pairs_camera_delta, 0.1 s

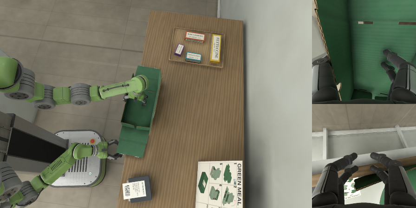R -213 268 1305, 77 10 63, -2 -98 18, 30, tips 19 -23 147, 18 23 147, -18 23 147, -18 -23 147. L -129 -25 1349, -18 31 93, 97 23 11, 92, tips 18 54 146, 18 -54 147, -18 -54 147, -18 54 147. Base. Camera 2089, 1 -34 -94

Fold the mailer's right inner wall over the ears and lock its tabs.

R: position x=+3 y=-8 z=-21 rotation rx=+7.3 ry=-3.1 rz=-7.6 grip=+1 thumb thumb_x=+0 thumb_y=+0 thumb_z=+0 index index_x=+0 index_y=+0 index_z=+0 middle middle_x=+0 middle_y=+0 middle_z=+0 ring ring_x=+0 ring_y=+0 ring_z=+0 | L: position x=-4 y=+3 z=+8 rotation rx=+0.7 ry=-1.8 rz=+0.7 thumb thumb_x=+0 thumb_y=+1 thumb_z=+0 index index_x=+0 index_y=+0 index_z=+0 middle middle_x=+0 middle_y=+0 middle_z=+0 ring ring_x=+0 ring_y=-1 ring_z=+1 | base forward=+0 left=+0 turn_left=+0.0
